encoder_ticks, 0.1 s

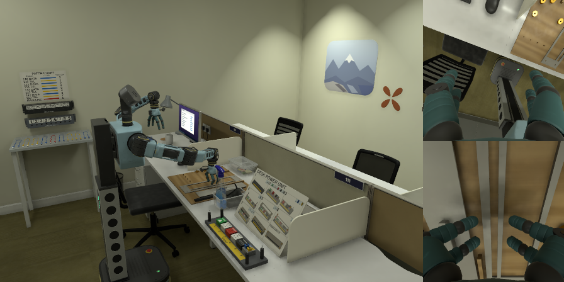R joints 71 14 -87 55 76 -78 -46, 566 -91 782, 0 0 -100, 2 100 0, 41, tips 19 -29 113, 19 29 113, -19 28 113, -19 -29 113. L joints 152 83 -114 126 -61 115 -22, 309 323 1126, 0 1 -100, 34 -94 0, 112, tips 19 66 131, 19 -66 131, -19 -66 131, -19 66 131. Torso joints 672. Base. Camera -272 -1890 1672, 40 87 -28, 90 -43 -2
2857,2202,1053,2678,2910,1160,1525,41,19,-29,113,19,29,113,-19,28,113,-19,-29,113,3773,2994,751,3485,1351,3360,1798,112,19,66,131,19,-66,131,-19,-66,131,-19,66,131,672,0,0,2048

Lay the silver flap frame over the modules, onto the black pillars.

2829,2182,1048,2635,2897,1194,1507,41,19,-29,113,19,29,112,-19,29,113,-19,-29,113,3773,2994,751,3485,1352,3360,1798,112,19,66,131,19,-66,131,-19,-66,131,-19,66,131,672,0,0,2048
